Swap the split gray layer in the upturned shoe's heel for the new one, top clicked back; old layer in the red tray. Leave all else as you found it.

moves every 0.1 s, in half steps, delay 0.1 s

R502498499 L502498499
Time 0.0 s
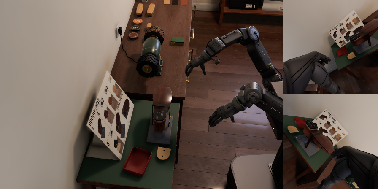C544 R574798602500600500400500495081t513490603i518589604m503590605r489590602l476588586e653770653 L587772490500600500600500506081t513510603i518411604m503410605r489410602l476412586e673763468

R502494499 L502494499
R502480499e498482499 L502480499e496482501
R502462501e498464499 L502462501e498464501
R502442501e498448499 L502442501e497448503
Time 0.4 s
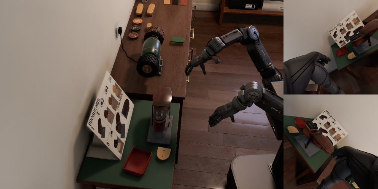C544 R574797602500600500400500495081t513490603i518589604m503590605r489590602l476588586e653770653 L587770490500600500600500506081t513510603i518411604m503410605r489410602l476412586e673762468

R504434501e499442496 L504434501e497442505
R504434499e497442497 L504434501e495442505
R502446499e498444499 L502446501e498444501
R502464499e499456502 L502464499e500456494
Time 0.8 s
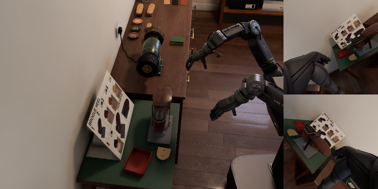C544 R575786602500600500400500494081t513490603i518589604m503590605r489590602l476588586e653761652 L587760490500600500600500506081t513510603i518411604m503410605r489410602l476412586e673753469

hold
R502494501 L502494499
hold
hold
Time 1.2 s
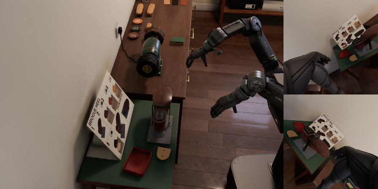C544 R575783602500600500400500495081t513490603i518589604m503590605r489590602l476588586e653755653 L587757490500600500600500506081t513510603i518411604m503410605r489410602l476412586e673748468

hold
hold
B503500499
B511500495
B522500489
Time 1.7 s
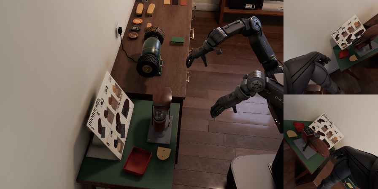C544 R574783602500600500400500495081t513490603i518589604m503590605r489590602l476588586e653755653 L587757490500600500600500506081t513510603i518411604m503410605r489410602l476412586e673748468

B533500484
B542500480
B549499476
B554499474
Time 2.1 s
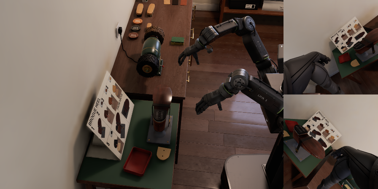C544 R562783608500600500400500500081t513490603i518589604m503590605r489590602l476588586e645755654 L569757496500600500600500501081t513510603i518411604m503410605r489410602l476412586e656748469

B557499472
B558499472
B556499473
B552499476
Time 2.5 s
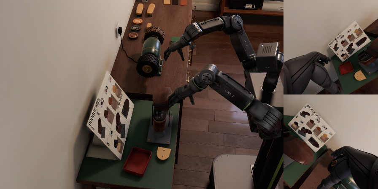C544 R542783619500600500400500508081t513490603i518589604m503590605r489590602l476588586e629755659 L540757507500600500600500493081t513510603i518411604m503410605r489410602l476412586e626748473

B545499478
B537500482
B526500487
B516500493
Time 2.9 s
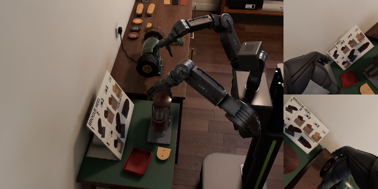C544 R528784629500600500401500513081t513490603i518589604m503590605r489590602l476588586e617755664 L519757517500600500599500487081t513510603i518411604m503410605r489410602l476412586e602748478

hold
hold
hold
hold
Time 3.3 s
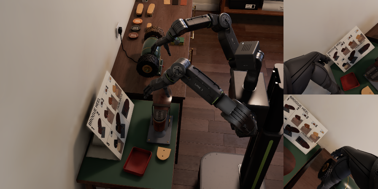C544 R527783630500600500401500514081t513490603i518589604m503590605r489590602l476588586e614755665 L518757518500600500599500486081t513510603i518411604m503410605r489410602l476412586e597748479

hold
hold
hold
hold
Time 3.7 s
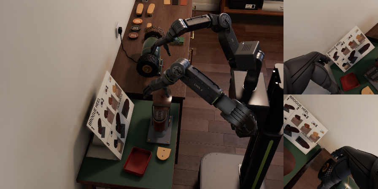C544 R526784630500600500401500514081t513490603i518589604m503590605r489590602l476588586e614755664 L517757518500600500599500486081t513510603i518411604m503410605r489410602l476412586e597748479

hold
hold
hold
E505502
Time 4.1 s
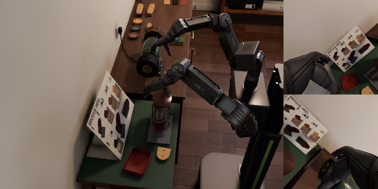C544 R526783630500600500401500514081t513490603i518589604m503590605r489590602l476588586e614755664 L517757518500600500599500486081t513510603i518411604m503410605r489410602l476412586e597748479

E525510
E557523
E592537
E620548
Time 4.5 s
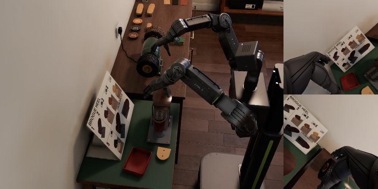C544 R526783630500600500401500514081t513490603i518589604m503590605r489590602l476588586e614755664 L517757518500600500599500486081t513510603i518411604m503410605r489410602l476412586e597748479

E635554
E632553
E614545
E580532
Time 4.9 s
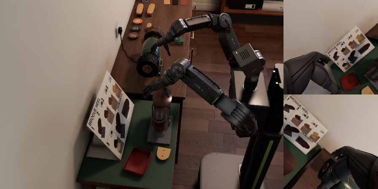C544 R526783630500600500401500514081t513490603i518589604m503590605r489590602l476588586e614755664 L517757518500600500599500486081t513510603i518411604m503410605r489410602l476412586e597748479

hold
hold
hold
hold
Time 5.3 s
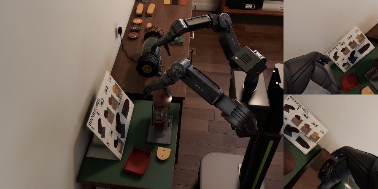C544 R526783630500600500401500514081t513490603i518589604m503590605r489590602l476588586e614755664 L517757518500600500599500486081t513510603i518411604m503410605r489410602l476412586e597748479

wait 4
Ri501500500r500493501l500499501
Rm501500500r500468497l501483506
Ri502500500m502500500r501447476l505456499
Rr502454458l506447476
